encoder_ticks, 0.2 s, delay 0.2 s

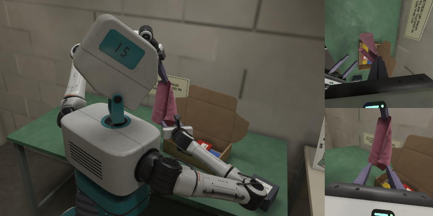R joints 64 44 -72 138 -159 49 56, 444 41 233, 62 74 -27, 77 -64 0, 56. L joints 137 34 -103 84 -66 86 161, 530 152 404, 41 -15 -90, 86 39 33, 2. Torso joints 334. Camera -457 -604 901, 70 54 -47, 63 -77 5
2771,2547,1230,3623,245,2605,2683,56,3608,2438,876,2999,1300,3024,3877,2,334

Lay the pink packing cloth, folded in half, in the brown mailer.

2771,2516,1226,3593,240,2606,2677,53,3608,2438,876,2999,1300,3024,3877,3,334
